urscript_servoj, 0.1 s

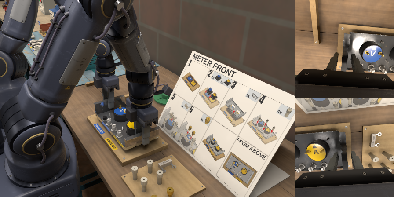R joints -1 26 9 124 -38 40 41, 364 -169 66, 0 1 -100, 0 -100 -1, 36. L joints -30 34 -8 119 -23 37 42, 364 81 67, 0 0 -100, 0 -100 0, 36. Torso joints 472. Base. Camera 15 -777 595, 45 74 -49, 85 -52 0
servoj([-0.0130, 0.4613, 0.1607, 2.1598, -0.6710, 0.6970, 0.7165]) # right
rq_move(173) # right
servoj([-0.5176, 0.5941, -0.1411, 2.0802, -0.4031, 0.6521, 0.7402]) # left
rq_move(172) # left
set_torso([0.472])
set_base([0.000, 0.000, 0.0000])

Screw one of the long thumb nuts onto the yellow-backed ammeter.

servoj([-0.0217, 0.4494, 0.1671, 2.1568, -0.6655, 0.7191, 0.7119]) # right
servoj([-0.5271, 0.5718, -0.1437, 2.0810, -0.4015, 0.6684, 0.7478]) # left
set_base([0.000, 0.000, -0.0005])
